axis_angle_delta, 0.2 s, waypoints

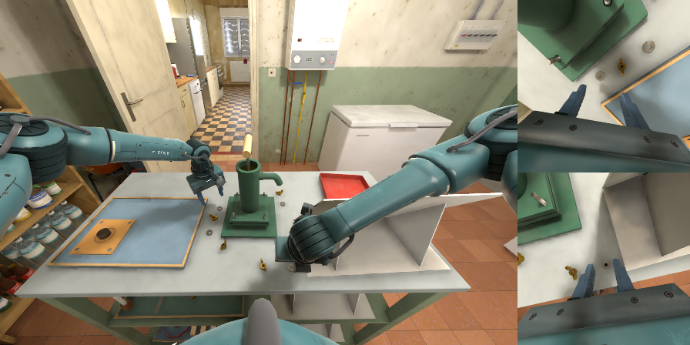R 360 -88 65, 34 -1 -94, -1 -100 1, 33. L 576 183 71, 11 -2 -99, -60 80 -8, 62. Base. Camera 116 2 525, 80 1 -59, 2 -100 0

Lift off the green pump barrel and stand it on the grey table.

right position: 0.0 0.0 -0.1
left position: -0.1 0.5 1.2; rotation: 0.40 -0.44 -0.81 16.8; gripper: 6.9
base: 0.0 0.0 0.0
